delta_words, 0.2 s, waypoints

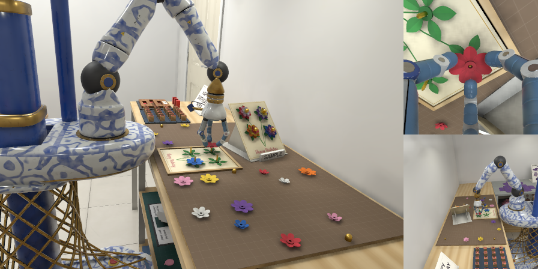R 60 347 956, -1 100 0, 76 0 64, 38, tips 0 -26 146, 24 14 146, -23 13 146. Base. Camera 402, 2 32 95, 100 -7 0

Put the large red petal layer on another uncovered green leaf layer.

R down 11 tipaway 0 close 15t500503499i496498499m503498499 B500500500
